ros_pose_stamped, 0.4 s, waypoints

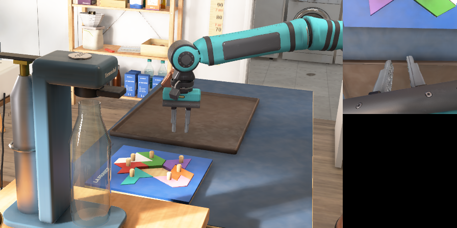R 850 292 74, -1 0 -100, 99 15 0, 27. Camera 612 1732 633, 17 -93 -33, -98 -20 4
pose: {position: {x: 0.8505, y: 0.2920, z: 0.0739}, orientation: {x: -0.652, y: -0.759, z: 0.001, w: 0.003}}
gripper: {position: 0.0269}

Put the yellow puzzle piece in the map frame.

pose: {position: {x: 0.8844, y: 0.1376, z: 0.0746}, orientation: {x: -0.652, y: -0.758, z: 0.002, w: 0.000}}
